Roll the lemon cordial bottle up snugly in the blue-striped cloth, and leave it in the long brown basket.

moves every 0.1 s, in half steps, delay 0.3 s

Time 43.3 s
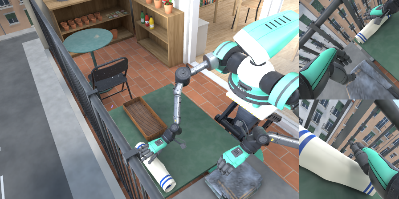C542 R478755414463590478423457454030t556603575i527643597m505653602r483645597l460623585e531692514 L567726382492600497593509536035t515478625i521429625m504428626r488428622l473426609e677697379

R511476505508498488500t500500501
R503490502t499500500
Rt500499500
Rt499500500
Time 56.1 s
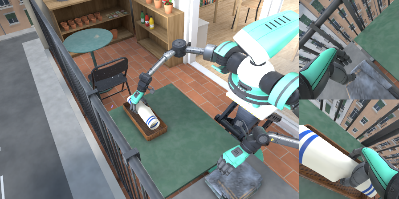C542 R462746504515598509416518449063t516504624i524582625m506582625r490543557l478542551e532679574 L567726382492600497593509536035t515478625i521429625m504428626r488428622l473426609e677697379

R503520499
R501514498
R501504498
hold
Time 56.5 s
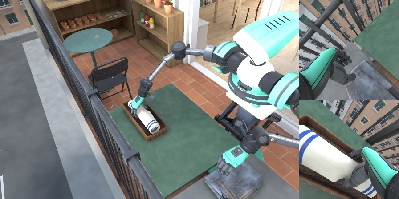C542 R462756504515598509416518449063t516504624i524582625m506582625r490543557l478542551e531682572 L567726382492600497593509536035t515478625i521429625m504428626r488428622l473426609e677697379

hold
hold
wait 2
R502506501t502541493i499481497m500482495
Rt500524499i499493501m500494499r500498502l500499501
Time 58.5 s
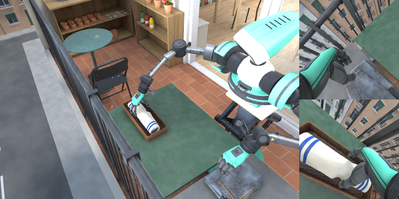C542 R463746504514599509416517449089t515496625i523598626m507602624r490540568l478539560e532679575 L567726382492600496593509536035t515478625i521429625m504428626r488428622l473426609e677697379

R515442510493500510500m500499500
R510458507496500507500
R505478503498500503500
hold
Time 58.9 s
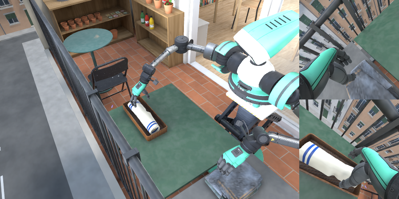C542 R465729505508600505415509449087t515496624i523598626m507599625r490540567l478539560e536676581 L567726382492600497593509536035t515478625i521429625m504428626r488428622l473426609e677697379

hold
hold
hold
hold
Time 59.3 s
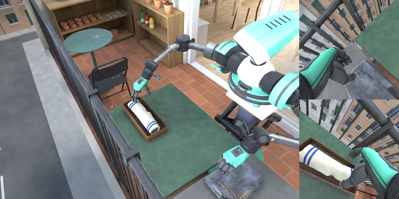C542 R467723506504600503414505449087t515496624i523598626m507598625r490540567l478539560e538676584 L568726382492600497593509536035t515478625i521429625m504428626r488428622l473426609e677697379

hold
R499500502
hold
R500500500
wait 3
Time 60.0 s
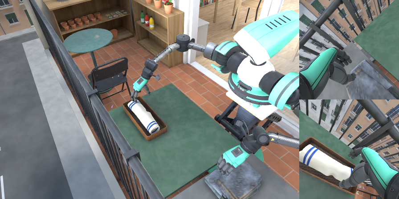C542 R467723506504600503414505449087t515496624i523598626m507598625r490540567l478539560e538676584 L567726382492600497593509536035t515478625i521429625m504428626r488428622l473426609e677697379

hold
hold
hold
hold
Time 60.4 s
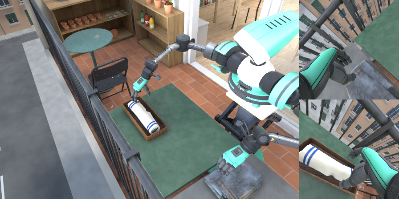C542 R467723506504600503414505449087t515496624i523598626m507598625r490540567l478539560e538676584 L568726382492600497593509536035t515478625i521429625m504428626r488428622l473426609e677697379

hold
hold
hold
hold
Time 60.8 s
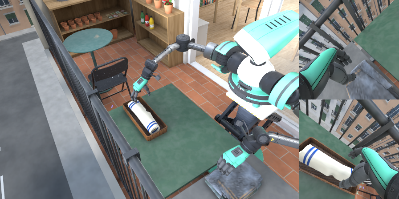C542 R467723506504600503414505449087t515496624i523598626m507598625r490540567l478539560e538676584 L568726382492600497593509536035t515478625i521429625m504428626r488428622l473426609e677697379

done
